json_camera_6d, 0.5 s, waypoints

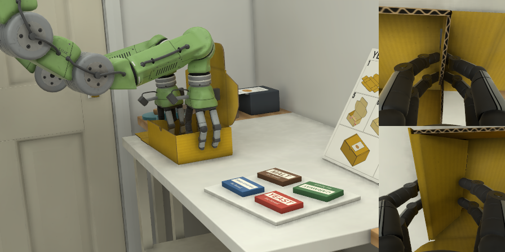R 35 38 1662, 5 97 25, -37 -22 90, 53, tips 19 -34 146, 18 35 147, -18 36 146, -18 -34 147. L -44 27 1855, 14 95 26, -39 -19 90, 0, tips 18 5 146, 18 -9 146, -18 -6 146, -18 8 146. Base. Camera 467, -7 -97 -23
{"right": {"position": [0.035, 0.038, 1.662], "rotation": [-0.926, 0.144, -0.350, -0.375, -0.217, 0.901], "gripper": 0.053, "thumb": [0.019, -0.034, 0.146], "index": [0.018, 0.035, 0.147], "middle": [-0.018, 0.036, 0.146], "ring": [-0.018, -0.034, 0.147]}, "left": {"position": [-0.044, 0.027, 1.855], "rotation": [-0.909, 0.232, -0.345, -0.391, -0.188, 0.901], "gripper": 0.000, "thumb": [0.018, 0.005, 0.146], "index": [0.018, -0.009, 0.146], "middle": [-0.018, -0.006, 0.146], "ring": [-0.018, 0.008, 0.146]}, "base": [0.000, 0.000, 0.000]}

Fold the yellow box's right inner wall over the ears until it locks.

{"right": {"position": [0.037, 0.050, 1.662], "rotation": [-0.926, 0.144, -0.350, -0.373, -0.192, 0.908], "gripper": 0.047, "thumb": [0.019, -0.030, 0.146], "index": [0.018, 0.030, 0.146], "middle": [-0.018, 0.031, 0.146], "ring": [-0.018, -0.029, 0.146]}, "left": {"position": [-0.046, 0.034, 1.857], "rotation": [-0.909, 0.232, -0.346, -0.391, -0.188, 0.901], "gripper": 0.000, "thumb": [0.018, -0.001, 0.144], "index": [0.017, 0.004, 0.140], "middle": [-0.019, 0.004, 0.141], "ring": [-0.019, -0.003, 0.141]}, "base": [0.000, 0.000, 0.000]}
